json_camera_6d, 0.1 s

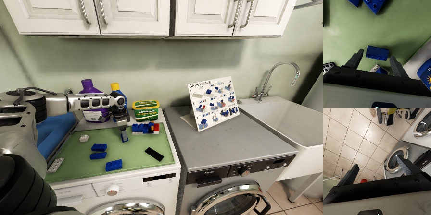R 377 248 55, 0 88 48, -81 -28 52, 110. L -210 145 652, 0 88 48, -44 -43 79, 76. Base. Head 36 29. Camera 1331, 0 -88 -48
{"right": {"position": [0.377, 0.248, 0.055], "rotation": [-0.589, 0.387, -0.709, -0.808, -0.282, 0.517], "gripper": 0.110}, "left": {"position": [-0.210, 0.145, 0.652], "rotation": [-0.899, 0.210, -0.384, -0.438, -0.429, 0.790], "gripper": 0.076}, "base": [0.000, 0.000, 0.000], "head": [0.628, 0.499]}

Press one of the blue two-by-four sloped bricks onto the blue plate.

{"right": {"position": [0.377, 0.248, 0.055], "rotation": [-0.589, 0.387, -0.709, -0.808, -0.282, 0.517], "gripper": 0.110}, "left": {"position": [-0.210, 0.156, 0.658], "rotation": [-0.899, 0.211, -0.384, -0.438, -0.430, 0.790], "gripper": 0.076}, "base": [0.000, 0.000, 0.000], "head": [0.627, 0.499]}
